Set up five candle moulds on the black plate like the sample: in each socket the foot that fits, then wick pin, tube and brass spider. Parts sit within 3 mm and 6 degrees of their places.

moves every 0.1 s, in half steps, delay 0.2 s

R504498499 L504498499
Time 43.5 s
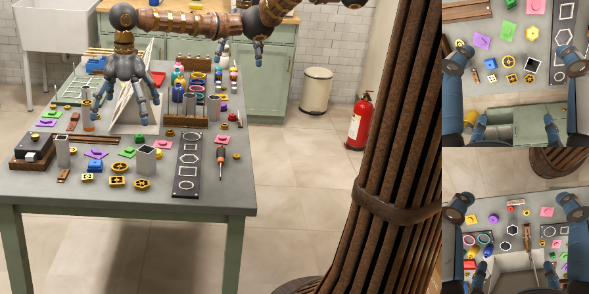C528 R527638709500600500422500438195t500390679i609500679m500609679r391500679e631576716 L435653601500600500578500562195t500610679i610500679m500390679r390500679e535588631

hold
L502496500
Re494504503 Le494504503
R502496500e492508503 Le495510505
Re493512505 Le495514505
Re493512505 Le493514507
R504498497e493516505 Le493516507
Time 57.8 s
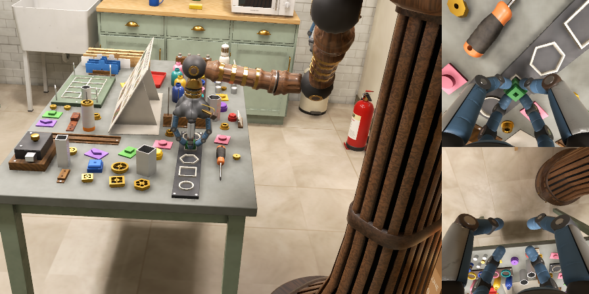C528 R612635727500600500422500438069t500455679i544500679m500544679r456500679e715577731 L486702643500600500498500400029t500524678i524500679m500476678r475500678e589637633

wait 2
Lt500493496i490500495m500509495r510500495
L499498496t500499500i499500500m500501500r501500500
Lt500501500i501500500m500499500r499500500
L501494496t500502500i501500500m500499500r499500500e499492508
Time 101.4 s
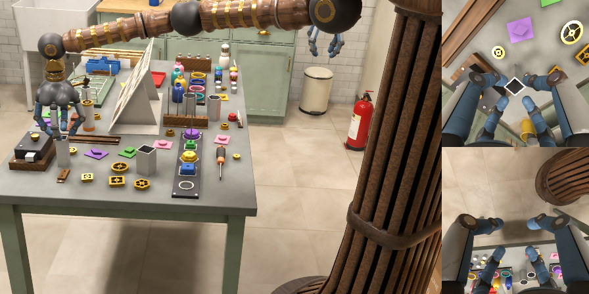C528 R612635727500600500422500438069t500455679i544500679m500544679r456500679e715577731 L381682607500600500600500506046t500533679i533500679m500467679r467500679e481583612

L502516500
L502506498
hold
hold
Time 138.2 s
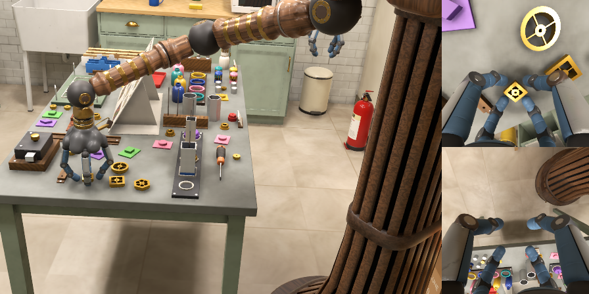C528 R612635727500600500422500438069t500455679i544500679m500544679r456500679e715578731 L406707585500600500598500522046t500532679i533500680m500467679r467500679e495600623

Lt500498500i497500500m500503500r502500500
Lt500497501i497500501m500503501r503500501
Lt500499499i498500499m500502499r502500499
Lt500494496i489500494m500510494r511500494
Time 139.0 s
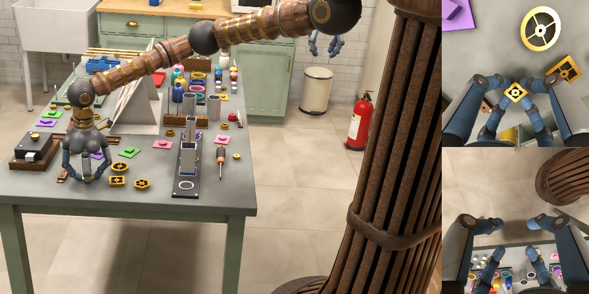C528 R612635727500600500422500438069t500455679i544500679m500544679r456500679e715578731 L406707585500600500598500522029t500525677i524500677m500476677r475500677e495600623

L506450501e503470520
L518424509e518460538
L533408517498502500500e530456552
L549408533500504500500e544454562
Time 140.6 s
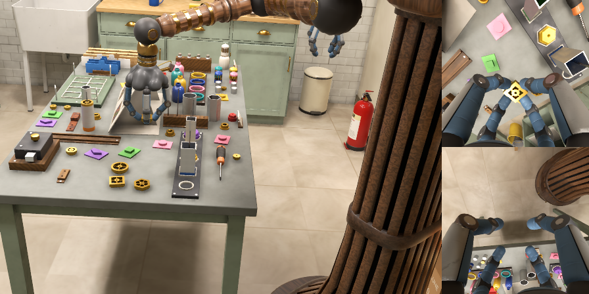C528 R612635727500600500422500438069t500455679i544500679m500544679r456500679e715578731 L456664622499600500600501508029t500525677i524500677m500476677r475500677e550574664

L588482558500506498500e601480513
L586484558500508498500e600484507
L583488554500508498500e589486501
L563502543
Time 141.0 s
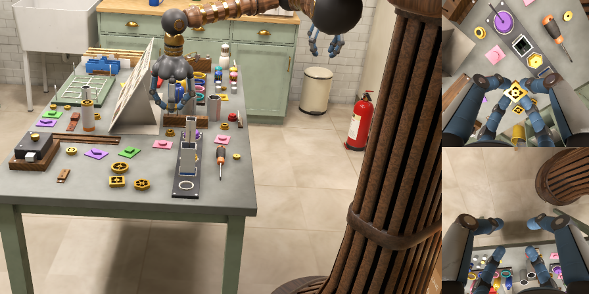C528 R612635727500600500422500438069t500455679i544500679m500544679r456500679e715578731 L473660634499600500600501504029t500525677i524500677m500476677r475500677e573569668

L540514526502504498500
L518514509
hold
hold
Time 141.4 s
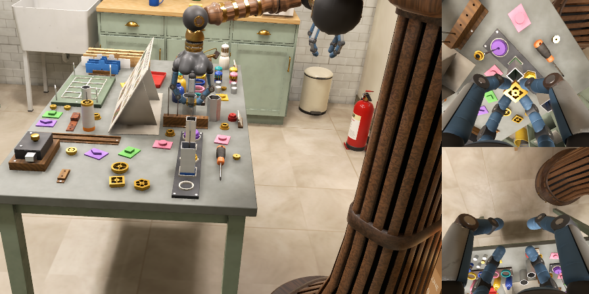C528 R612635727500600500422500438069t500455679i544500679m500544679r456500679e715578732 L486661643499600500600501500029t500525677i524500677m500476677r475500677e584569667

hold
L502498498
hold
L499500496
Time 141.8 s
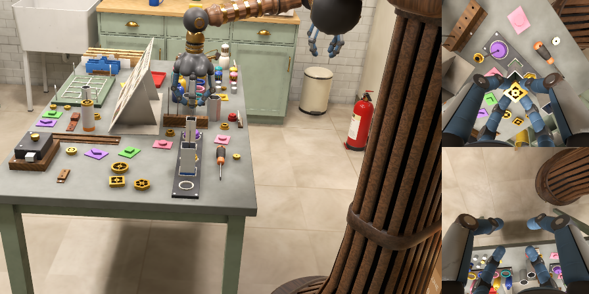C528 R612635727500600500422500438069t500455679i544500679m500544679r456500679e715578731 L486662643500600500600500500029t500525677i524500677m500476677r475500677e584569667

L495502493
L493506491
L495510493
L499516496
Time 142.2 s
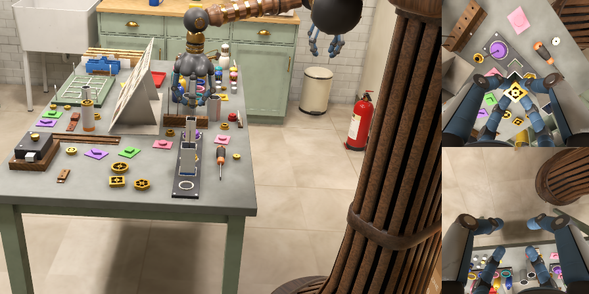C528 R612635727500600500422500438069t500455679i544500679m500544679r456500679e715578731 L485663642500600500600500500029t500525677i524500677m500476677r475500677e583570667

L502520498
L500522498
L500524498
L502526500e498512498
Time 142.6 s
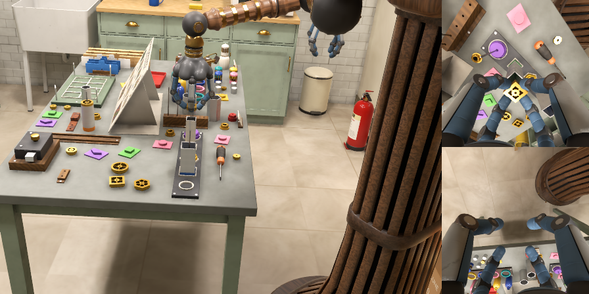C528 R612635727500600500422500438069t500455679i544500679m500544679r456500679e715578731 L485667642500600500600500500029t500525677i524500677m500476677r475500677e583573667

L502528500e498512498
L500524500e498512498
L500518498
L500512498
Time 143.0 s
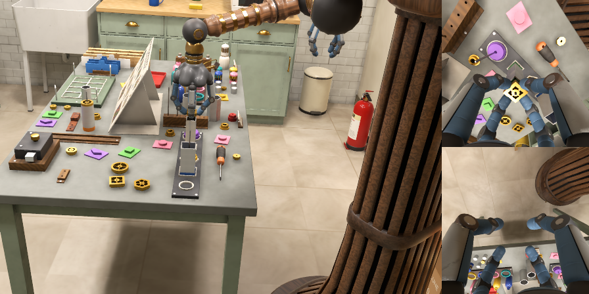C528 R612635727500600500422500438069t500455679i544500679m500544679r456500679e715578731 L485673643500600500600500500029t500525677i524500677m500476677r475500677e582575667

L501510496
L501508496
hold
hold
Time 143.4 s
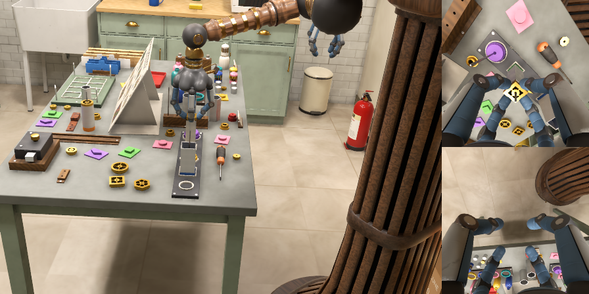C528 R612635727500600500422500438069t500455679i544500679m500544679r456500679e715578731 L485676643500600500600500500029t500525677i524500677m500476677r475500677e582577666

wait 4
L499500496
hold
hold
Lt500492496i488501494m499511495r512500494
L499498496t500497499i496500498m500504498r504500498
Lt500501500i501500500m500499500r499500500
L499494496t500501500i501500500m500499500r499500500
L502476498t500502500i501500500m500499500r499500500
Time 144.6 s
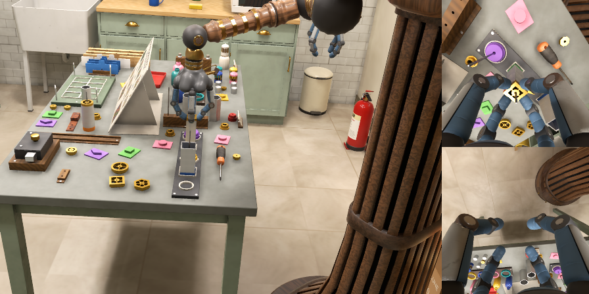C528 R612635727500600500422500438069t500455679i544500679m500544679r456500679e715578731 L485676643500600500600500500031t500526677i525500677m500474677r474500677e582577666

L502454502t500502500i502500500m500498500r498500500
L508430513500504500500t500506500i506500500m500494500r494500500e515460504
L518418524498508500500t500512501i513500501m500487501r487500501e529446504
L529428546500514500500t500514501i515500501m500485501r485500501
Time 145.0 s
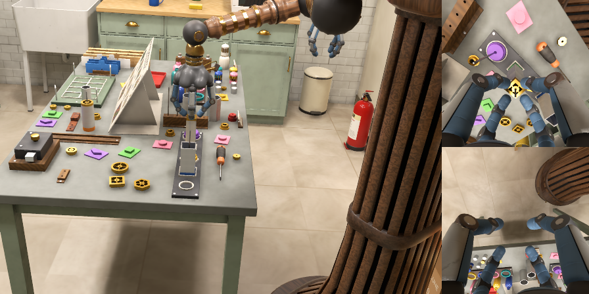C528 R612635727500600500422500438069t500455679i544500679m500544679r456500679e715577731 L486667644500600500600500498037t500529678i528500677m500472677r472500677e585572667

L534450566500520500500t500511501i512500501m500488501r488500501
L537474581498524500500
L534494592500524498500
L529510597500524498500t500501500i502500500m500498500e519504495
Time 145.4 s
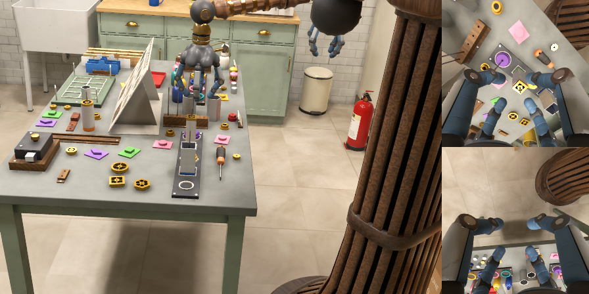C528 R612635727500600500422500438069t500455679i544500679m500544679r456500679e715578732 L493655658499600500599501485066t500543679i543500679m500457678r457500678e595565666

L521520596502524500500e512508496
L512526595502524500500e498516498
L502530593502524500500e482520503
L494534592502526500500e468524505
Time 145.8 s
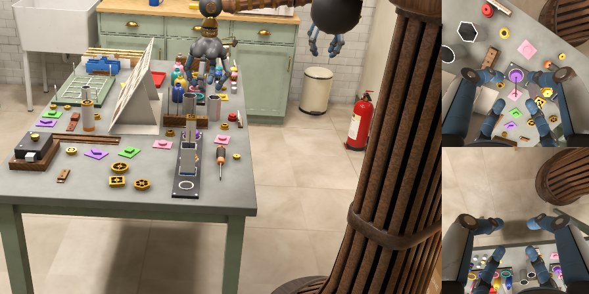C528 R612635727500600500422500438069t500455679i544500679m500544679r456500679e715577731 L498659680500600499594500467069t500544679i544500679m500456679r456500679e598566665

L486536593502524500500e456526507
L477534590504524499500e444526506
L469538588504524499500e434534504
L460538585502524502500e420530504
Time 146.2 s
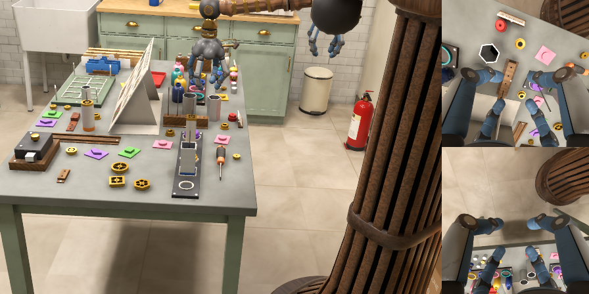C528 R612635727500600500422500438069t500455679i544500679m500544679r456500679e715578732 L496666699500600499588499452069t500544679i545500679m500455679r456500679e590572666

L455542580502522502500
L453544574504522499500
L454544568504520499500
L463542548504516501500
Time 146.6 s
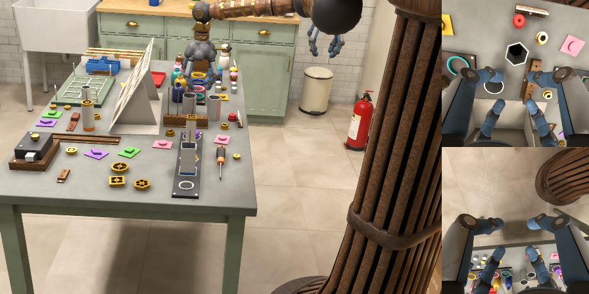C528 R612635727500600500422500438069t500455679i544500679m500544679r456500679e715578732 L487674718500600498578499437069t500544679i545500679m500455679r456500679e571579666

L476538526506510501500
L489522508
hold
L499498496502500500500
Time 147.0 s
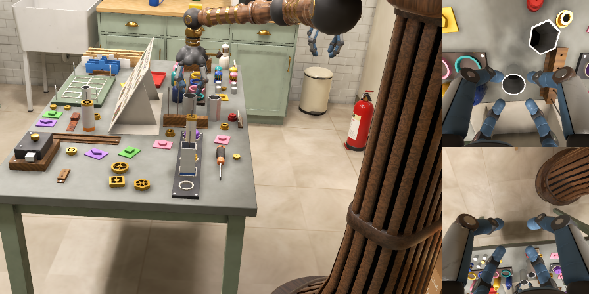C528 R612635727500600500422500438069t500455679i544500679m500544679r456500679e715578731 L480684727500600499571499429069t500544679i545500679m500455679r456500679e559584664

hold
hold
hold
hold
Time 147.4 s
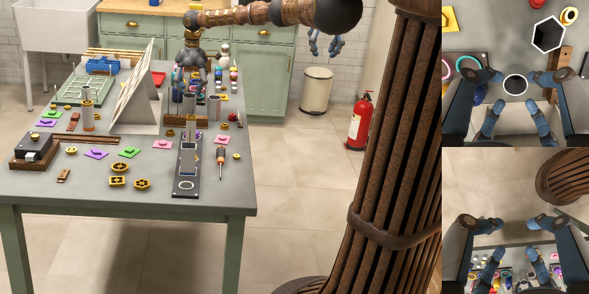C528 R612635727500600500422500438069t500455679i544500679m500544679r456500679e715578731 L480684728500600500571500429069t500544679i545500679m500455679r456500679e559584664

L499496494
hold
hold
hold
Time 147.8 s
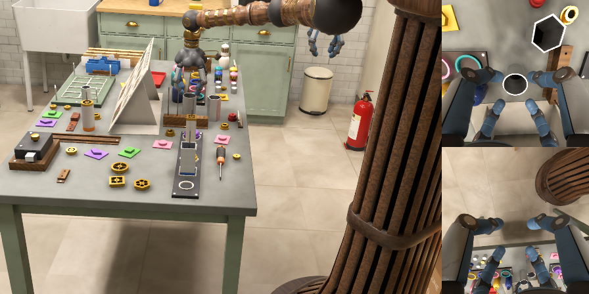C528 R612635727500600500422500438069t500455679i544500679m500544679r456500679e715578731 L480684727500600500571500429069t500544679i545500679m500455679r456500679e559584664

hold
L499512496e479506495
L500526498e474512492
L500534498
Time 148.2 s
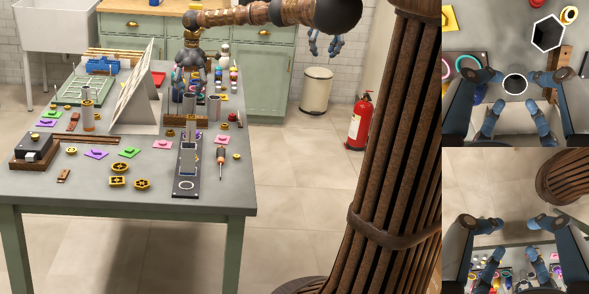C528 R612635727500600500422500438069t500455679i544500679m500544679r456500679e715577731 L480685727500600500571500429069t500544679i545500679m500455679r456500679e558584664

L499534496
L501528496
L501518496
L499506496
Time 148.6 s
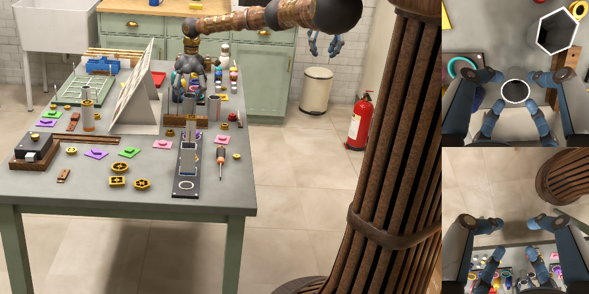C528 R612635727500600500422500438069t500455679i544500679m500544679r456500679e715577731 L480692727500600500571500429069t500544679i545500679m500455679r456500679e555589662

L499500496
hold
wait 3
L502496498
hold
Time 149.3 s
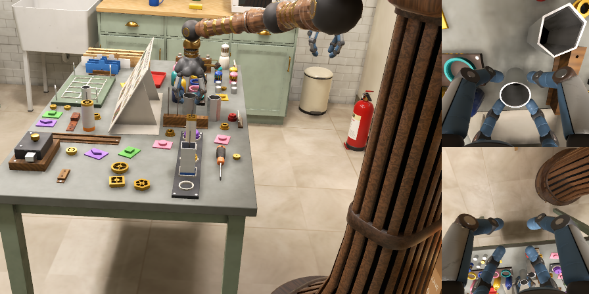C528 R612635727500600500422500438069t500455679i544500679m500544679r456500679e715577731 L480693727500600500571500429069t500544679i545500679m500455679r456500679e555589662

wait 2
Lt500495500i495500500m500505500r505500500
Lt500489500i489500500m500510500r511500500
Lt500489500i489500500m500511500r511500500
Lt500498499i496500499m500504499r504500499
